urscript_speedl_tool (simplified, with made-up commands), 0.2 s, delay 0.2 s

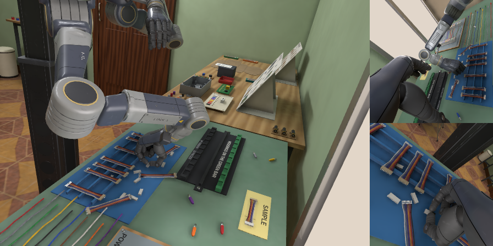R -53 479 661, -2 100 1, -91 -2 42, 0, tips 17 36 106, 19 54 108, 6 44 68, -10 41 61, -21 40 55. L -92 171 941, 6 97 -25, -24 26 94, 96, tips 15 12 123, 21 -106 124, 4 -106 125, -13 -107 122, -28 -104 102. Base. Camera 490, 5 44 90, 99 -12 0

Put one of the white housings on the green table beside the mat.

right: speedl(in_tool([0.000, -0.004, -0.048, 0.00, 0.00, 0.04]), a=5)
right: rq_move(255)
right: set_thumb([0.004, 0.016, -0.006])
right: set_index([0.005, -0.008, -0.007])
right: set_middle([0.001, 0.000, -0.017])
right: set_ring([-0.005, 0.004, -0.009])
right: set_little([0.000, 0.006, -0.012])
left: speedl(in_tool([0.000, 0.000, 0.000, 0.00, 0.00, 0.00]), a=5)
left: rq_move(0)
left: set_thumb([0.000, 0.000, 0.000])
left: set_index([0.000, 0.000, 0.000])
left: set_middle([0.000, 0.000, 0.000])
left: set_ring([0.000, 0.000, 0.000])
left: set_little([0.000, 0.000, 0.000])
set_base([0.000, 0.000, 0.00])
